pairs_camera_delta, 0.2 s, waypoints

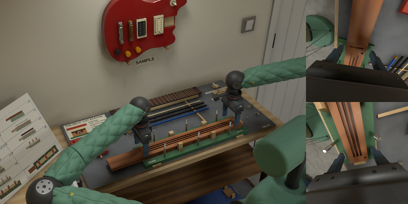R 361 78 1765, 1 82 57, -43 -51 74, 80. L -49 192 1603, 1 82 57, -43 -51 74, 80. Base. Camera 1150, -1 -82 -57

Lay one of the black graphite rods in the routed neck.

R: position x=-56 y=-51 z=+76 rotation rx=+0.5 ry=-0.2 rz=-0.2 grip=-40 | L: position x=-34 y=-57 z=+85 rotation rx=+0.1 ry=+0.1 rz=-0.1 grip=-40 | base forward=+0 left=+0 turn_left=+0.0
